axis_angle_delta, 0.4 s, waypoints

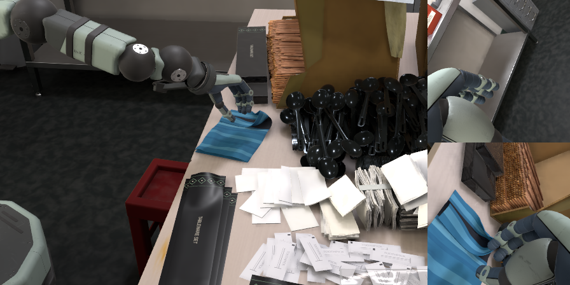R 385 -789 52, 14 -32 -94, 99 0 14, 18, tips 12 25 105, 17 58 106, 3 54 105, -11 55 102. L 552 -15 172, 0 0 -100, -100 0 0, 81, tips 13 10 103, 18 -89 104, 3 -89 105, -11 -90 102. Camera -459 -1480 725, 61 55 -56, 63 -77 -7

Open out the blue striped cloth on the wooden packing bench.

right position: -1.3 -0.8 -0.1; rotation: -0.30 -0.81 0.50 4.7; gripper: 0.0; thumb: 0.1 1.2 -0.4; index: 0.0 -1.1 -0.2; middle: 0.0 -0.5 -0.1; ring: 0.0 -0.2 0.0
left position: 0.0 0.0 0.0; rotation: -0.80 -0.59 0.10 0.1
